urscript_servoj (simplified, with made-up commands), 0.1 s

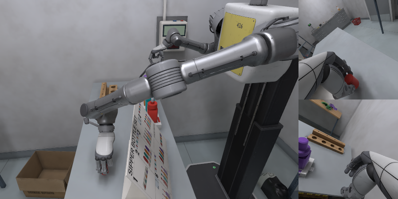R joints -32 42 26 137 37 -76 27, 335 -562 209, 0 0 -100, 94 -35 0, 37, tips 14 24 134, 26 77 135, 6 78 135, -11 44 71. L joints 76 19 -108 43 -103 79 -48, 693 184 52, 0 1 -100, -9 -100 -1, 22, tips 15 -31 134, 26 -71 136, 7 -68 135, -11 -43 68. Torso joints 856. Base. Camera 594 745 696, -13 -85 -51, -99 15 1
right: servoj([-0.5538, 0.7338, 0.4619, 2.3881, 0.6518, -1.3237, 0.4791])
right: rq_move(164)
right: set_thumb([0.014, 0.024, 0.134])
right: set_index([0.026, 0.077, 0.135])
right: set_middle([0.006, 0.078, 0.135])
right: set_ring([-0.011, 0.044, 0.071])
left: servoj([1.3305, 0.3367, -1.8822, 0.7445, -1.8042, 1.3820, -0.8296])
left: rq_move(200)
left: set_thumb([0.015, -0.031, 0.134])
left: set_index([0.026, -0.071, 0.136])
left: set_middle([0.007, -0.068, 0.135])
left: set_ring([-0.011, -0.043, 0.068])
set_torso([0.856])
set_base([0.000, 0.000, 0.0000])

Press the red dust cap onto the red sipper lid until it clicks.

right: set_ring([-0.011, 0.044, 0.070])
left: servoj([1.3763, 0.3799, -1.8758, 0.8226, -1.7894, 1.4170, -0.8154])
left: rq_move(238)
left: set_thumb([0.017, -0.056, 0.126])
left: set_index([0.024, -0.056, 0.132])
left: set_middle([0.007, -0.057, 0.130])
left: set_ring([-0.011, -0.043, 0.065])
set_base([0.000, 0.000, 0.0003])
